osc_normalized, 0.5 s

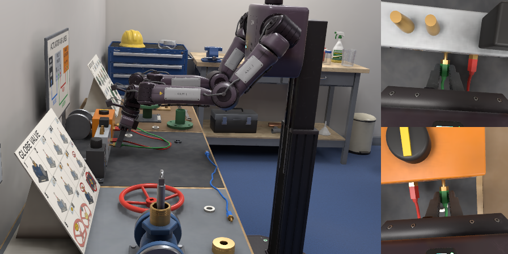R 645 -173 57, 31 0 -95, -1 -100 0, 17. L 648 107 57, 31 0 -95, -1 -100 0, 17. Base. Camera 578 1831 627, -11 -95 -28, -99 10 5

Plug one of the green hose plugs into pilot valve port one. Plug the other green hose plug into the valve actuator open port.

[0.038, -0.001, 0.004, 0.000, 0.000, 0.000, 1.00, 0.039, -0.003, 0.003, 0.000, 0.000, 0.000, 1.00, 0.000, 0.000, 0.000]
